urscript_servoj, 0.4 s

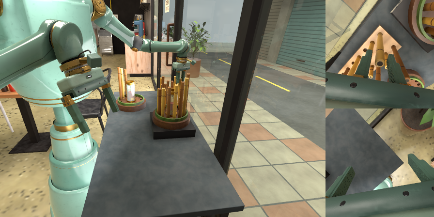R joints 33 42 -40 128 81 -126 98, 417 -216 333, 40 0 -91, 0 -100 0, 110. L joints 22 50 -9 73 87 -114 0, 411 541 223, 0 1 -100, -49 -87 0, 31. Torso joints 496. Base. Camera 721 -544 567, -33 84 -44, 93 38 3
servoj([0.5686, 0.7333, -0.6972, 2.2326, 1.4162, -2.1966, 1.7068]) # right
rq_move(0) # right
servoj([0.3868, 0.8764, -0.1542, 1.2702, 1.5176, -1.9814, 0.0029]) # left
rq_move(182) # left
set_torso([0.496])
set_base([0.000, 0.000, 0.0000])

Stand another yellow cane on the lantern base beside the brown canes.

servoj([0.3890, 0.8767, -0.1550, 1.2693, 1.5182, -1.9827, 0.0033]) # left
rq_move(254) # left
set_base([0.000, 0.000, -0.0001])
